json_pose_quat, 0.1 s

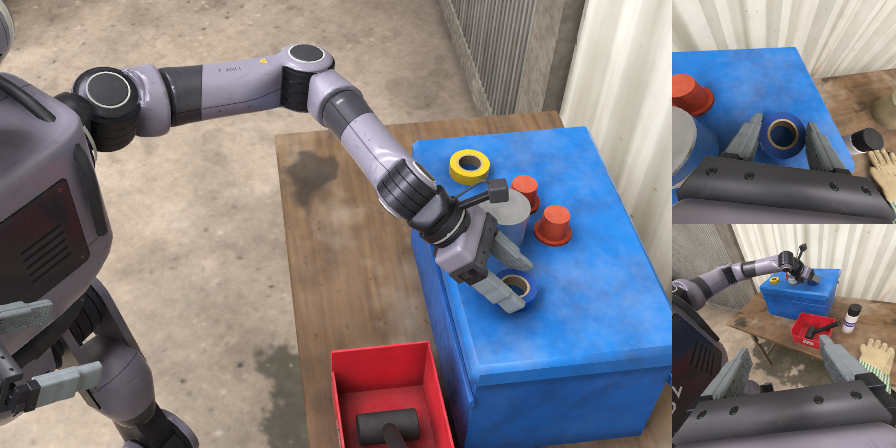R 315 -44 1178, 17 87 -46, 98 -20 -1, 94. L 597 458 1002, 72 27 -64, 36 -93 1, 60. Camera 887 -297 1960, -42 53 -73, 79 62 -1
{"right": {"position": [0.315, -0.044, 1.178], "rotation": [0.334, -0.663, -0.539, -0.398], "gripper": 0.094}, "left": {"position": [0.597, 0.458, 1.002], "rotation": [0.073, -0.890, -0.170, -0.418], "gripper": 0.060}}

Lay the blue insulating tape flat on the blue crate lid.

{"left": {"position": [0.597, 0.458, 0.993], "gripper": 0.050}}
